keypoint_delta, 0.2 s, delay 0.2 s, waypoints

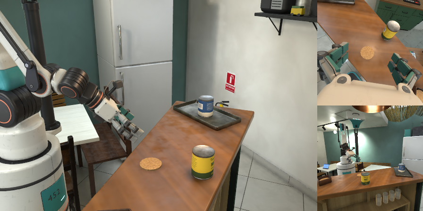R -84 440 892, 67 71 21, 31 0 -95, 120. Camera 594, 0 37 93, 100 0 0

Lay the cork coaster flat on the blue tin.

R501523500
